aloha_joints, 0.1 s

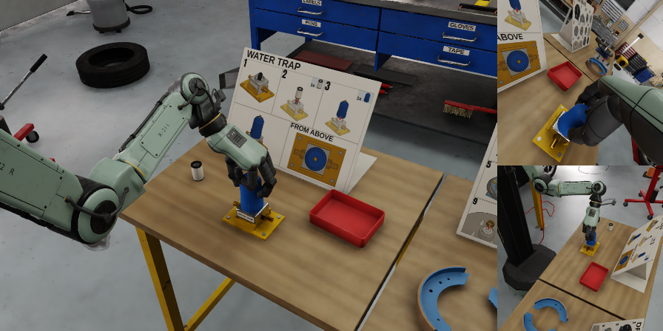R joints -16 22 81 -38 -102 84, 637 32 117, 0 0 -100, 24 -97 0, 48, tips 20 22 149, 31 89 150, 8 90 150, -13 48 80. Torso joints 805. Camera 76 -555 824, 54 57 -62, 68 -73 -7
[-0.282, 0.386, 1.411, -0.663, -1.773, 1.460, 0.42, 0.020, 0.022, 0.149, 0.031, 0.089, 0.150, 0.008, 0.090, 0.150, -0.013, 0.048, 0.080, 0.805]

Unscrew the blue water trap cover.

[-0.254, 0.277, 1.576, -0.601, -1.595, 1.131, 0.27, 0.021, 0.038, 0.146, 0.030, 0.081, 0.148, 0.008, 0.082, 0.147, -0.013, 0.048, 0.076, 0.805]
